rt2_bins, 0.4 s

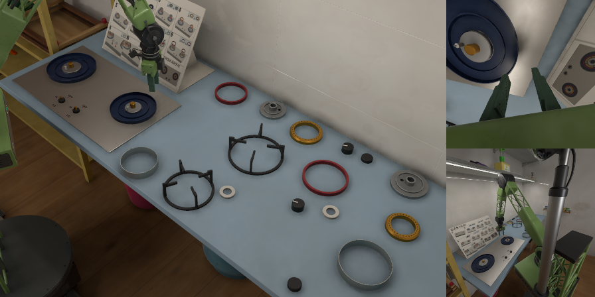R 718 70 927, -2 -1 -100, 55 84 -1, 42. Base. Camera 367 -1431 2077, 28 66 -70, 92 -39 0

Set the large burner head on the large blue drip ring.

0 184 83 128 128 128 136 152 128 128 128
